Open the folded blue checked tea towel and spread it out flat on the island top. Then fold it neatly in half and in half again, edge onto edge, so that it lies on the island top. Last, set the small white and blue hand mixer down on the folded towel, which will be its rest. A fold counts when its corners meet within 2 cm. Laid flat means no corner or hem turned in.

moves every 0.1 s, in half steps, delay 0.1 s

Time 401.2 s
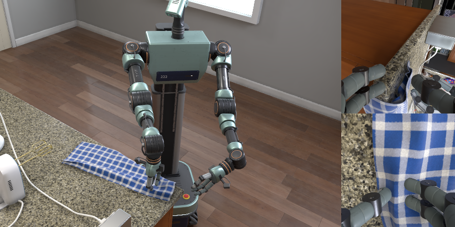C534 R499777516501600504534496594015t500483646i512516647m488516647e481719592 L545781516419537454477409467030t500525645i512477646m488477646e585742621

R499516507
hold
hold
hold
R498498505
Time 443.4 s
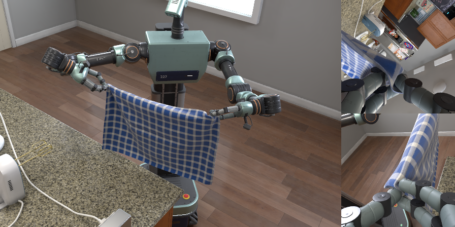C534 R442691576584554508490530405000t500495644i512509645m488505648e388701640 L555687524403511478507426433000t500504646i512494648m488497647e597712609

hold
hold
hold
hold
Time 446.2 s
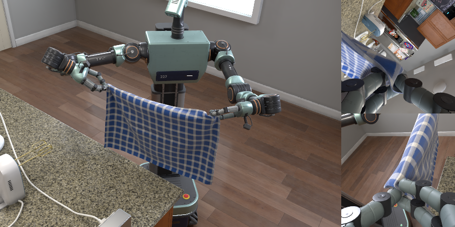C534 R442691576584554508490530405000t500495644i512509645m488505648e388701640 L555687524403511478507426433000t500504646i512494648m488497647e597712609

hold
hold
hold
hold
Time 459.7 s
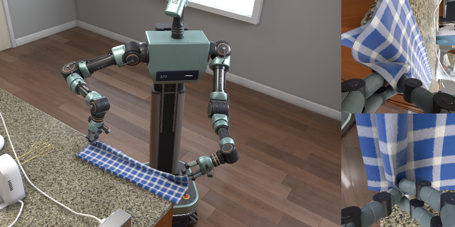C534 R422780592480597510451499413000t500496644i512509645m488504648e389719652 L532781537412542480457410501000t500504646i512496648m488496647e579750628

hold
R501498502
R501498502
hold
hold
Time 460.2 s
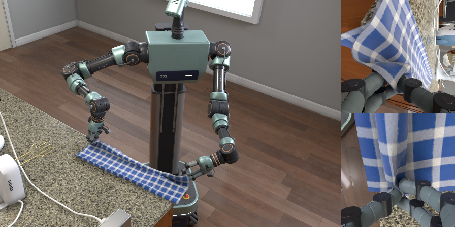C534 R422780592480597510451499413000t500496644i512509645m488504648e389720652 L532781537412542480457410501000t500504646i512496648m488496647e579750628

R496486495502498499500 L497480493504496503500
R491474486501496497500 L494464483510492506500
R486464480501494497500 L489450477511492508500
R482458477501494497500 L486444476513490509500
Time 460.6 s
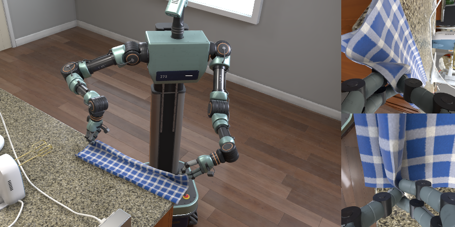C534 R421777589481598511453500412000t500496644i512509645m488504648e389719651 L531776534411541479459409495000t500504646i512496648m488496647e579748627

R482456477498494496500 L486442476513490509500
R484454477498494496500 L486438476512490512500
R481452476496494497500 L486440476512488512500
R481452474496494495500 L485440474512486512500
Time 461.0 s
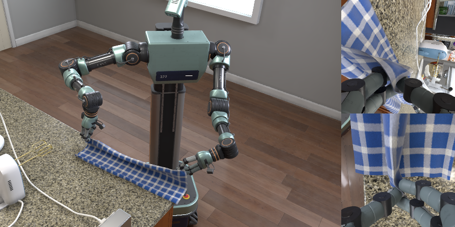C534 R417768583483598509457501410000t500496644i512509645m488504648e388712648 L527764528410536476467407484000t500504646i512496648m488496647e577743622

R480452472496494495500 L484440472512486512500
R482454471493494495500 L484442472512486512500
R479452470491494495500 L486440471512486512500
R478452473491494495500 L487444473511486513500
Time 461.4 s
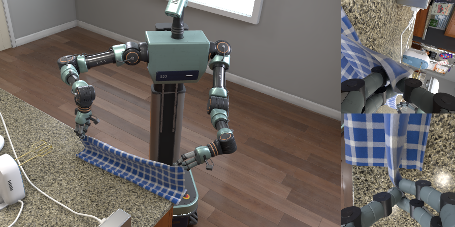C534 R413758576486599504461499408000t500496644i512509645m488504648e387707646 L523751521410531470477407472000t500504645i512495648m488496647e576738619

R480452472490494494500 L487444473511486514500
R479450470490494494500 L484442472511486514500
R478452468488496493500 L484444472510486511500
R478454468486496494500 L483444470507486510500
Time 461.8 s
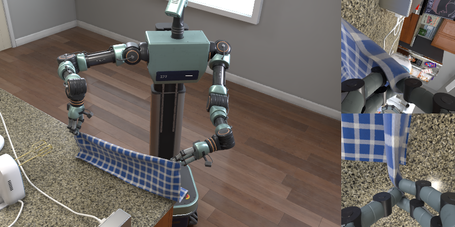C534 R408748568492600497465494407000t500496644i512509645m488504648e387703645 L520739514410525463490408462000t500504645i512495648m488496647e574733616

R476450469484496494500 L486442471505486511500
R479450470483498493500 L485446474505486511500
R481448469483498493500 L484442472503486510500
R481450469481496494500 L485442469503486510500
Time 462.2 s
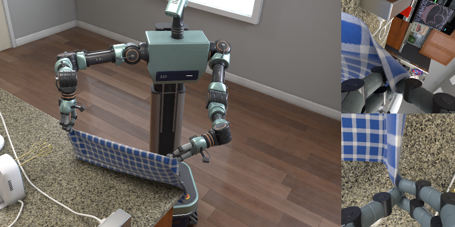C534 R403738560497599485466485407000t500496644i512509645m488504648e387700644 L516728507413520455501410457000t500504645i512495648m488496647e572727613

R478452468480496492500 L485444469505486511500
R478458473482494491500 L485452474508486512500
R484486486491492491500 L488490484511490508500
R491520500501492493500 L493532495512496505500
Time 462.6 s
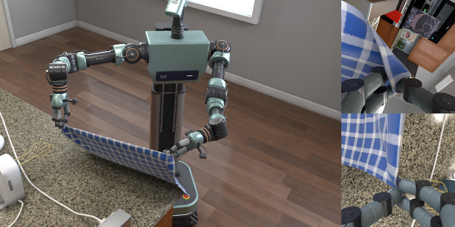C534 R399729553504596473468476408000t500496644i512509645m488504648e387700643 L512717500416516448512412454000t500504645i512495648m488496647e570718610

R496540506505496497500 L496558502510500502500
R495542509506500504500 L500562504504500498500
R499542512506502504500 L500564509498498496500
R503540514506502504500 L500562509495496498500
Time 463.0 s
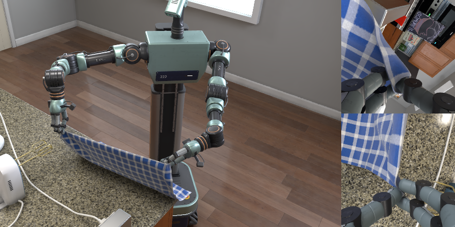C534 R397738553506597477470480407000t500496644i512509645m488504648e387702643 L511730499416518448512415449000t500504645i512495648m488496647e570715609

R502534517506502504500 L498550510495496498500
R503526516504502505500 L500538509495498498500
R503512512504500503500 L500520509496498497500
hold
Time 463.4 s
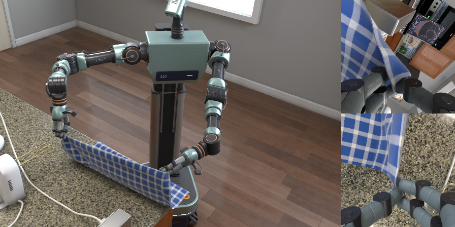C534 R398745555503598481469483406000t500496644i512509645m488504648e387702644 L510741500418518446512413453000t500504645i512495648m488496647e569718610

hold
R501498506 L503494505
hold
hold
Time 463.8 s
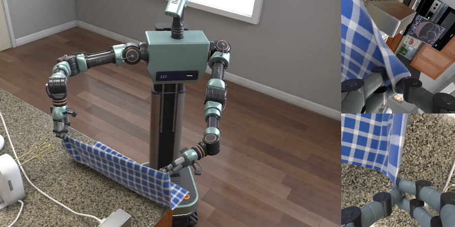C534 R398745555503598482470484406000t500496644i512509645m488504648e387704643 L510741500418518446512413453000t500504645i512495648m488496647e569720611

hold
hold
hold
R502498508
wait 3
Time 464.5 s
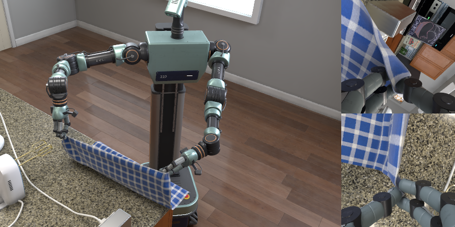C534 R398745555503598482470484406000t500496644i512509645m488504648e387703644 L510741500418518446512413453000t500504645i512495648m488496647e569720611

hold
R511498517505504493500 L506498508499504498500
R521498530513506485500 L511500513496506495500
R525498537516506483500 L513500518495508494500
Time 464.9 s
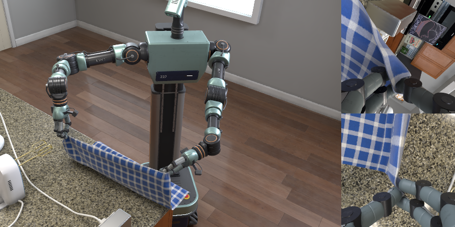C534 R399745557507599485467488406000t500496644i512509645m488504648e387702644 L510741500417519447510412453000t500504645i512495648m488496647e569718610

R526500541518504482500 L513502523494510492500
R528502544520504481500 L514502524494512492500
R527506542522506481500 L512506525494512492500
R526508541523506478500 L515508526491512491500
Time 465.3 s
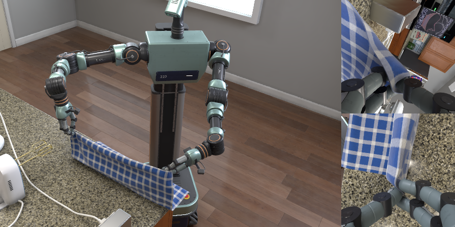C534 R405746565520598498464506407000t500496644i512509645m488504648e387701644 L513743504415522453501410457000t500504645i512495648m488496647e571721611

R527512538522506476500 L515512526491512491500
R526518541524506475500 L518516527491514491500
R526520541523506473500 L518518529490512489500
R525524537523506473500 L519520531490512489500
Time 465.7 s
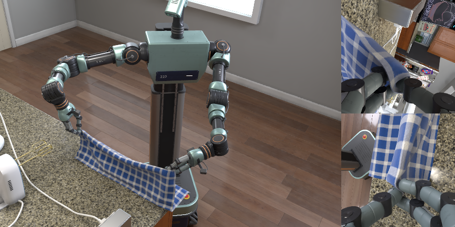C534 R411749572537592513462528412000t500496644i512509645m488504648e387705644 L516746509412525459491407463000t500504645i512495648m488496647e573725612

R521526534522506476500 L519524531490510489500
R518528529518504478500 L518522527491508491500
R515524526514504482500 L516520523493506490500
R511514517508504489500 L510510515496504495500
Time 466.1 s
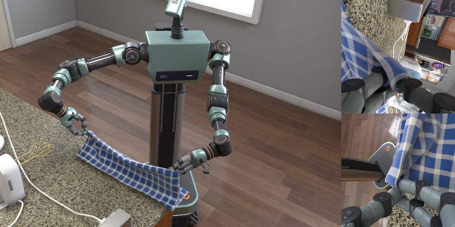C534 R416755578553581524466547419000t500496644i512509645m488504648e389711644 L519752514412529463481406470000t500504645i512495648m488496647e574732615

hold
hold
hold
L502498504499500498500
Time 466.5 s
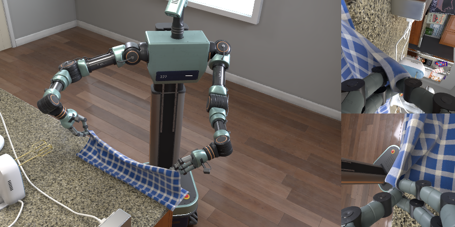C534 R417756579556579526466550420000t500496644i512509645m488504648e389713644 L520753515412530464480406472000t500504645i512495648m488496647e574734616

L502498504
hold
hold
hold
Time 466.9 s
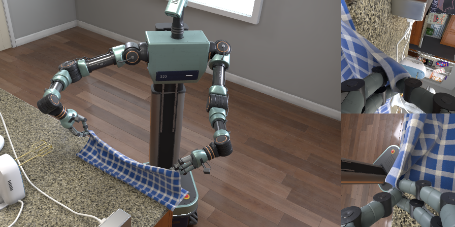C534 R416756579556579526466550420000t500496644i512509645m488504648e389713644 L520753515412531464479406472000t500504645i512495648m488496647e574734616

hold
R507510510502500499500 L509508509496502497500
R512522516505500497500 L514520515495504494500
R514526520507500497500 L517528521494506492500
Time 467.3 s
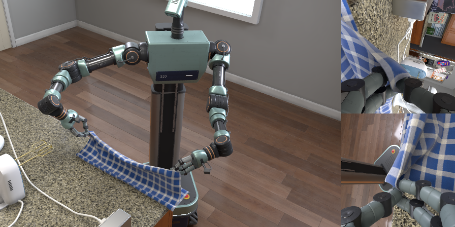C534 R417758580557578527466551421000t500496644i512509645m488504648e389713645 L521755516412531464477406474000t500504645i512496648m488496647e574734616

R515526522506500499500 L516528523494508492500
R515526522506500499500 L515528526494508492500
R513524523506500499500 L514526524492508493500
R513526523506500499500 L514528524493506495500
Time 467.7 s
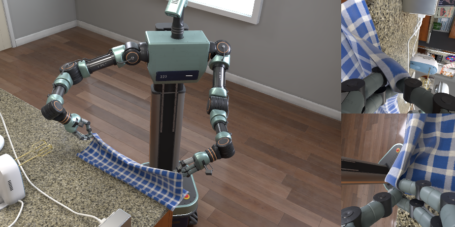C534 R420764584558576531467556424000t500496644i512509645m488504648e389716646 L524761520412535467470407479000t500504645i512496648m488496647e575738619

R512526521507500501500 L515528522495506494500
R514526520505500502500 L515530522495506494500
R513524518505500502500 L515530522495506494500
R511524519504500503500 L515532522493506495500
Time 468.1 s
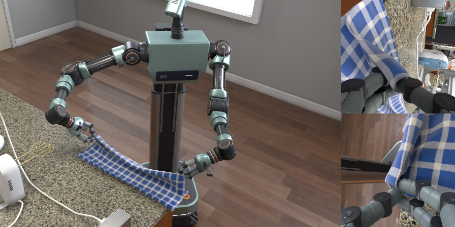C534 R423770588557575534467559426000t500496644i512509645m488504648e390719647 L527768524413538470465407485000t500504645i512496648m488496647e576742622

R511524517504500503500 L514530520492506493500
R511522517503500505500 L514530520492504493500
R512522516503500507500 L514530520490504494500
R510520515502500508500 L514530520491506495500
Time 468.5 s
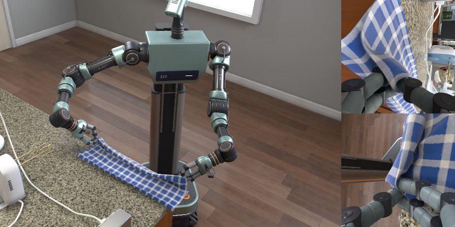C534 R425776591555575536465560428000t500496644i512509645m488504648e390721649 L530775528413541471460409492000t500504645i512496648m488496647e577746625

R509518514501502506500 L512522516492504497500
L507512510495502498500
R503500505501500502500
hold
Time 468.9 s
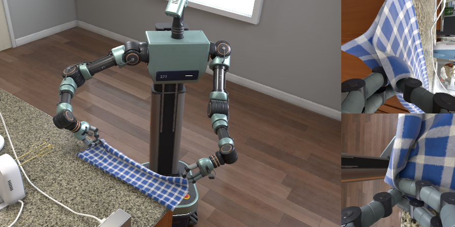C534 R426779592553577537463560429000t500496644i512509645m488504648e390722650 L532780531414541471458409497000t500504645i512496648m488495647e578749627

L499498503
hold
R502498504
hold
R498490496498500501500 L498490496501498502500
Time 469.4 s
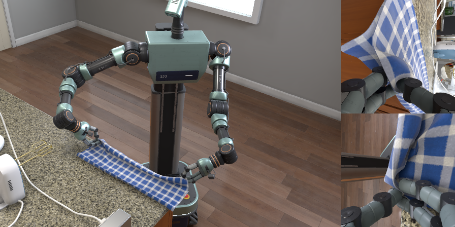C534 R426780592552577537463560429000t500496644i512509645m488504648e391723650 L531780530414541471458409497000t500504645i512496648m488495647e578749627

R491478486494500501500 L492478484504494505500
R486468480491498500500 L486466476508492507500
R483464479491498500500 L484462477509492509500
R482462477490498503500 L484458477507492510500
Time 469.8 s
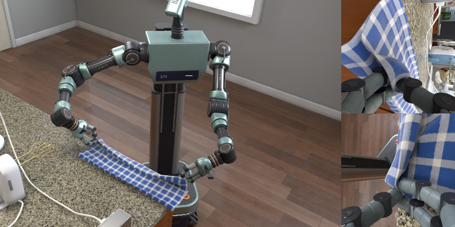C534 R424775589552578534463557426000t500496644i512509645m488504648e390721649 L529775526413539469462408491000t500504645i512496648m488496647e577746625

R482462477488500503500 L482460477507490510500
R482460477488500503500 L481458476510490511500
R481460478488498503500 L481460476510490511500
R481462478487498506500 L481460476507490510500
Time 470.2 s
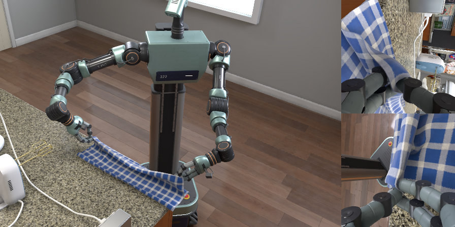C534 R419767583550582528462550422000t500496644i512509645m488504648e389716647 L525767520413534465470406483000t500504645i512496648m488496647e576741621

R481462476486498507500 L481460476507490510500
R481462476484498508500 L482460477507490510500
R480462477485498510500 L480460477508488512500
R478462477483498511500 L480462477508488512500
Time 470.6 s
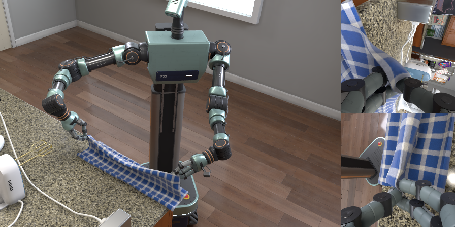C534 R414760576545587520461539416000t500496644i512509645m488504648e388712645 L520759514413530461478406475000t500504645i512496648m488496647e574736617

R479464475483500511500 L481462476508488512500
R479468475483502511500 L481462474507488510500
R479468475483502511500 L479462475505486511500
R479468475483502511500 L479462475504484509500
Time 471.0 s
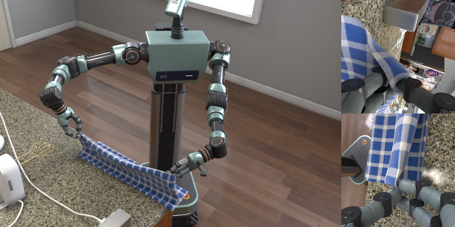C534 R409753570538592508459525412000t500496644i512509645m488504648e388707644 L515751508415526455489406468000t500504645i512495648m488496647e572729614

R479468475485502510500 L481464476504484509500
R484474481487500506500 L484468481506490508500
R492482493491498504500 L491478491509494509500
R505494511501496502500 L503490505507502505500
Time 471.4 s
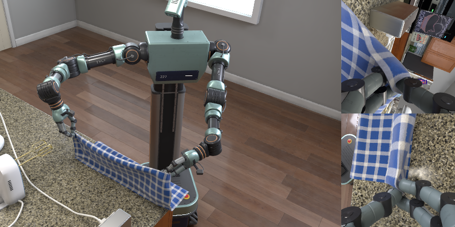C534 R405748564533594499457514411000t500496644i512509645m488504648e388706643 L511744502417522448498407464000t500504645i512495648m488496647e569724612

R521504530513494496500 L515504522504512500500
R530514539519496489500 L524514531500516496500
R528518540520498486500 L525520532497516493500
R526522541522500485500 L521522534496516491500
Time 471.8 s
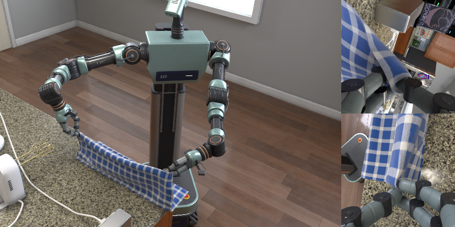C534 R409749569537592509461524411000t500496644i512509645m488504648e388708643 L514747506414524455494408462000t500504645i512495648m488496647e572721611

R526528539523502482500 L520524532492516488500
R525532537523502482500 L520528532489516487500
R523532533519502484500 L523530533490514489500
R522534532518502487500 L524532535490514489500
